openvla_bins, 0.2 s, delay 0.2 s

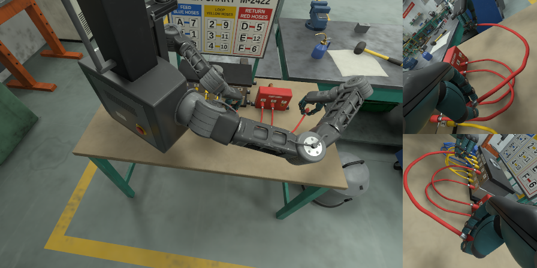R 494 -105 918, 1 52 85, -85 -44 29, 11, tips 16 31 124, 24 56 126, 6 58 125, -10 43 56. L 145 -121 928, 0 52 86, -95 28 -16, 11, tips 14 -31 125, 24 -56 125, 6 -58 126, -10 -43 56. Base. Camera 1652, 0 -58 -82

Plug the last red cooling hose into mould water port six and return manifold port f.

128 128 128 128 128 128 0 128 128 128 128 128 128 128 128 128 128 128 128 128 128 128 128 128 128 1 128 128 128 128 128 128 128 128 128 128 128 128 130 128 128
